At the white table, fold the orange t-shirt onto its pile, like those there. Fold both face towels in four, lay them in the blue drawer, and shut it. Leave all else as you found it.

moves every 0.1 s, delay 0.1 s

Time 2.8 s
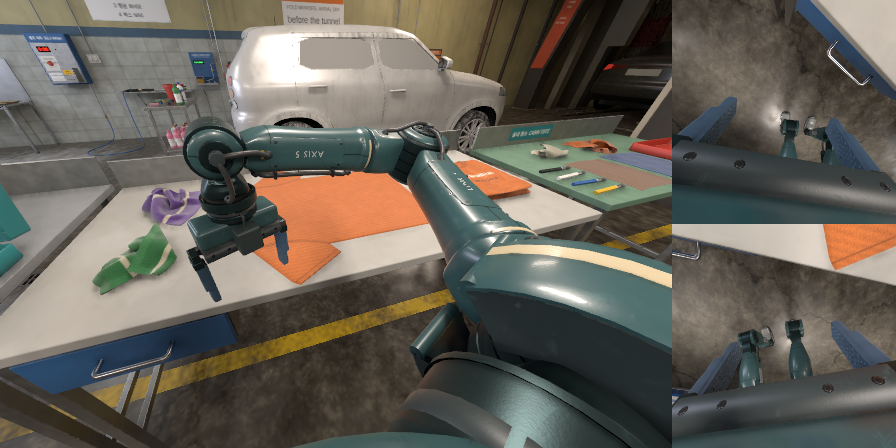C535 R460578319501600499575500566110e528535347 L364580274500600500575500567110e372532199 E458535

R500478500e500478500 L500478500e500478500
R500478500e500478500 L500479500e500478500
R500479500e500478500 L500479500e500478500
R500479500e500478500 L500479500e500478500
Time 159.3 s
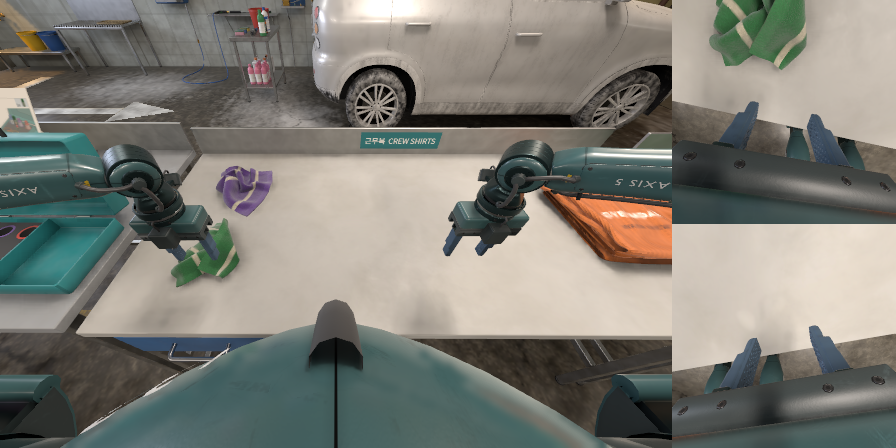C548 R564606323500600500600500502060e619527276 L422606321500600500600500502061e371529271 E500548

B498523500
B498522500
B498521500
B499520500
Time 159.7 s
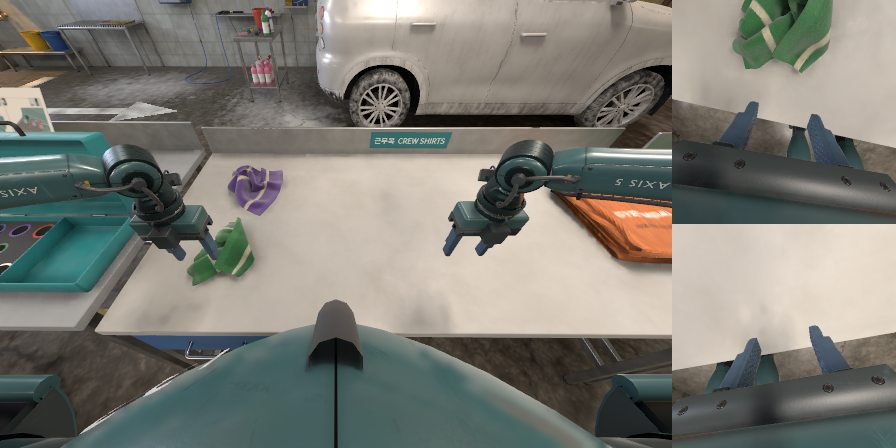C548 R564606323500600500600500502060e619527276 L422606321500600500600500502061e370529271 E500548

B499519500
B499517500
B499515500
B499514500
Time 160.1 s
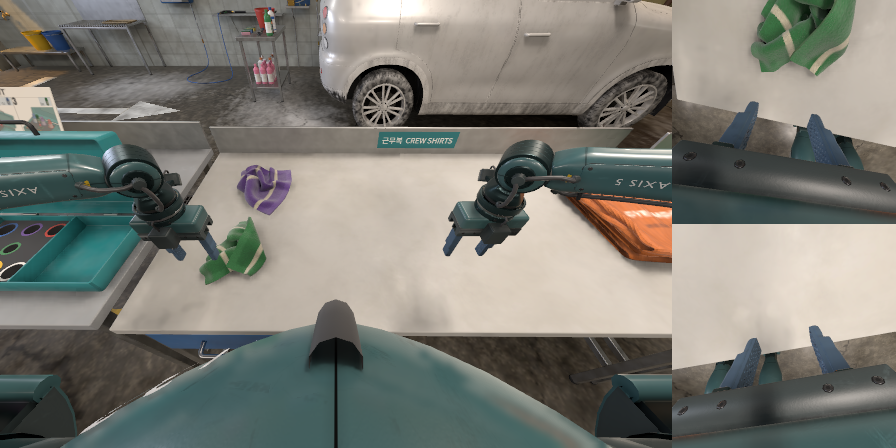C548 R564606323500600500600500502060e618527276 L422606321500600500600500502061e369529271 E500548

B499513500
B499511501
B499510501
B499508500
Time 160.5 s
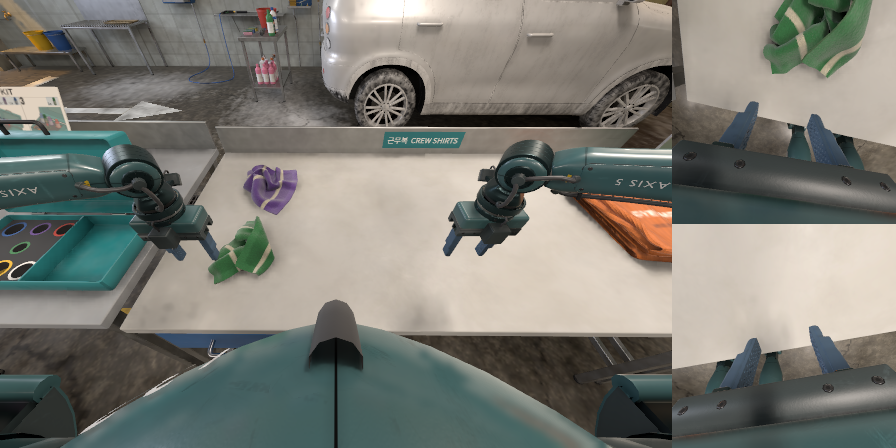C548 R564606323500600500600500502060e618527276 L422606321500600500600500502061e370529271 E500548

B499507500
B500506500
B500504500
B500502500
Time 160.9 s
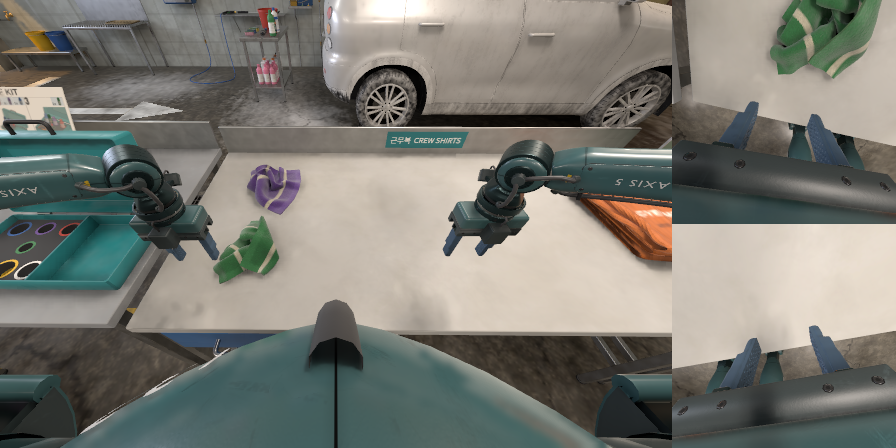C548 R564606323500600500600500502060e617527276 L422606321500600500600500502061e369529271 E500548

hold
hold
hold
L499500501500497500500
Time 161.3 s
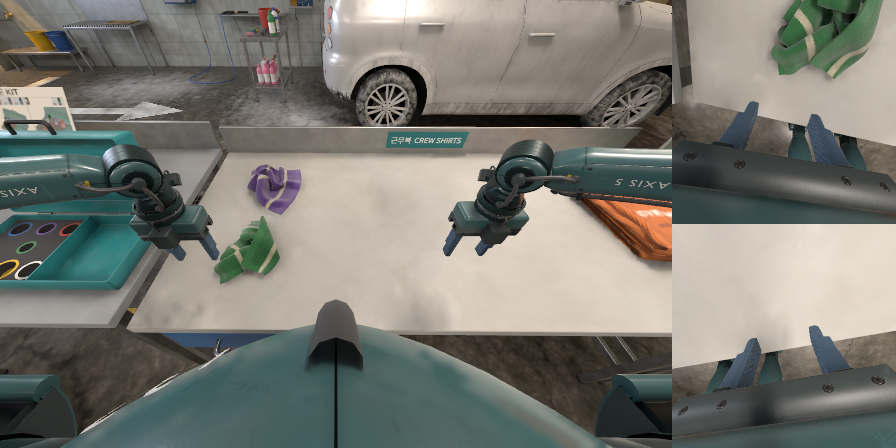C548 R564606323500600500600500502060e617527276 L422606321500600500600500502061e369529271 E500548

L499500503500493500497
L499501504500489500500
L498501505500486500496
L498501505500484500500
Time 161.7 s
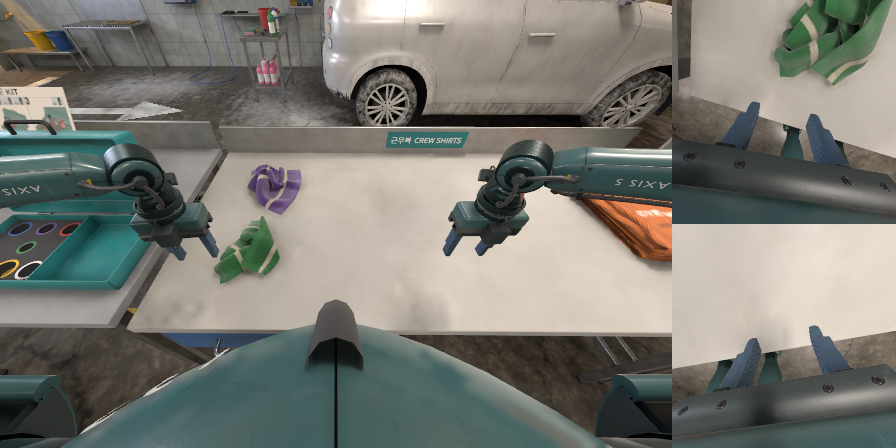C548 R564606323500600500600500502060e617527276 L421606322500600500599500514057e369529272 E500548

L498502506500483500500
L497503506500482500500
L497503506500482500500
L498504505500482500500
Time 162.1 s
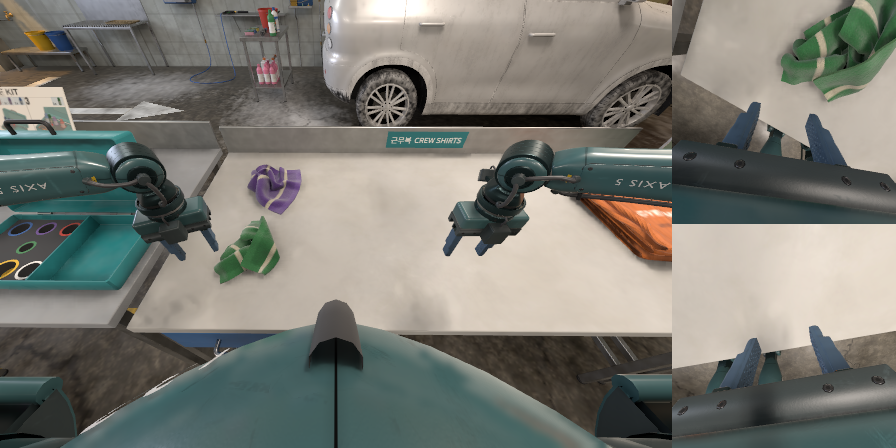C548 R564606323500600500600500502060e617527276 L420607324500600499592500539057e370530273 E500548

L498504505500482500496
L498505505500482500500e502497503
L499505505501482500500
L499505505501482500500
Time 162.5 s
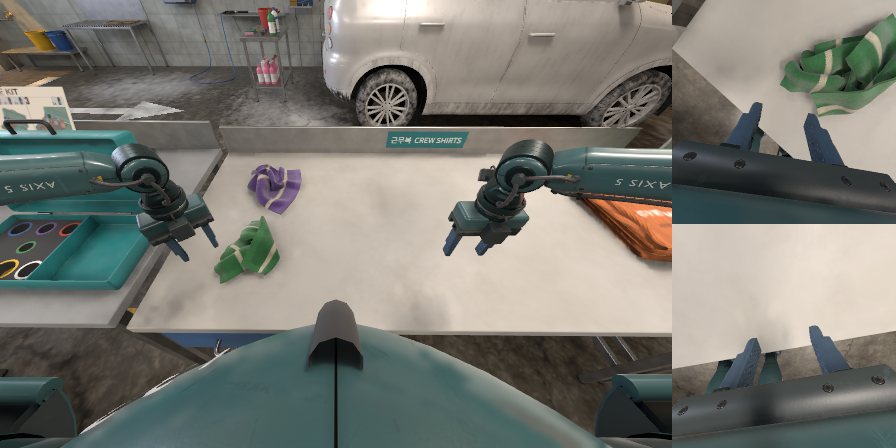C548 R564606323500600500600500502060e617527276 L419609327500600500578500563053e371529274 E500548

L498506504500483500497
L498507504500482500500
L499507504500482500500
L499506504500483500500
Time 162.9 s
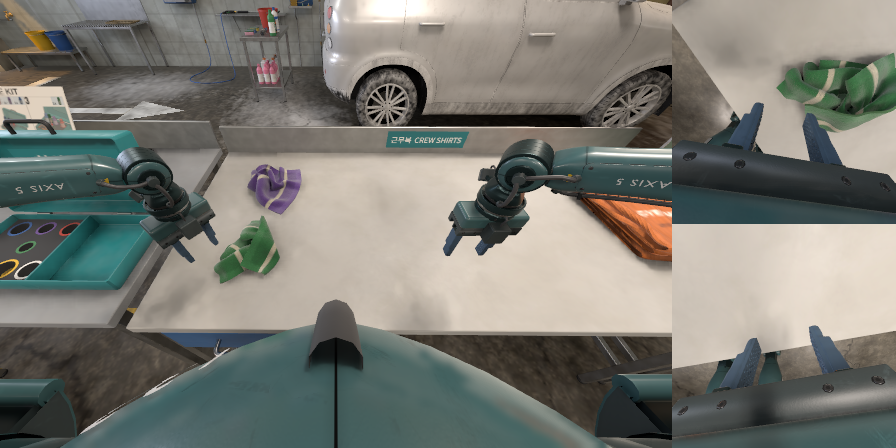C548 R564606323500600500600500502060e617527276 L419612329500600500558500581050e371530275 E500548

L499507504500482500500
L499508503500482500500
L499508503500482500496
L499508503500482500500
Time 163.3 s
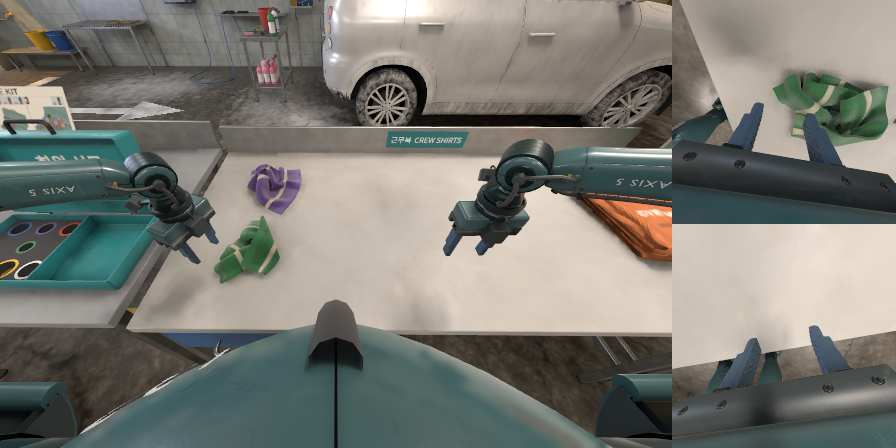C548 R564606323500600500600500502060e617527276 L418615330500600500535500594050e372531277 E500548

L500508503500482500500
L500509503500482500500e504500506
L500510502500482500500
L500511502500483500500
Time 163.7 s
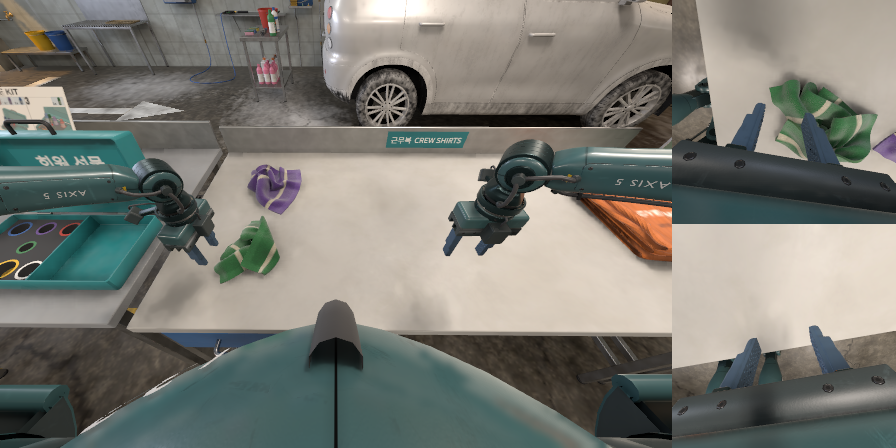C548 R564606323500600500600500502060e617528276 L418619331500600500508500600046e373533279 E500548

L500514502500482500497
L500516502500482500500
L500518501500482500500
L500517501501484500500
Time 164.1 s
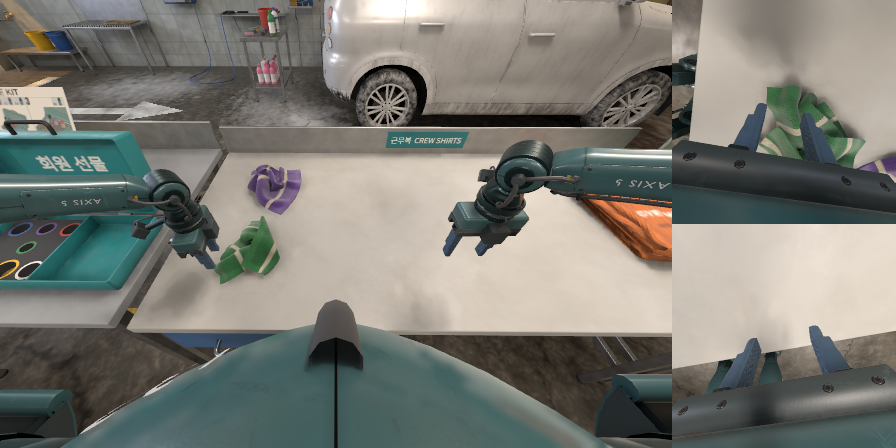C548 R564606323500600500600500502060e617527276 L418625332500600499481501598043e375535281 E500548

L500515501501486500500
L500513501500489500500
L500510501500491500500
hold
